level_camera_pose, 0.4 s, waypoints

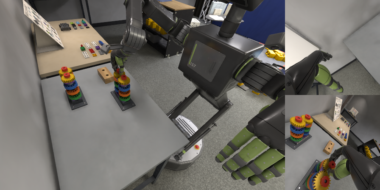R -89 385 537, -1 100 0, -58 0 81, 24, tips 15 26 124, 23 64 125, 7 68 125, -10 41 57, -22 41 52. L 222 256 120, 0 100 1, 85 0 53, 96, tips 15 12 123, 21 -106 124, 4 -106 125, -13 -107 122, -28 -104 102. Base. Camera 565, 5 71 70, 100 -7 0
R478596384499600500442500581024t500500500i500500500m500500500r500500500l500500500 L555564280500600501585500553096t500500500i500500500m500500500r500500500l500500500 B500500500

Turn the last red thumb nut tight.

R479596384500600500400500508028t500499500i500505501m500501500r500500507l501498506
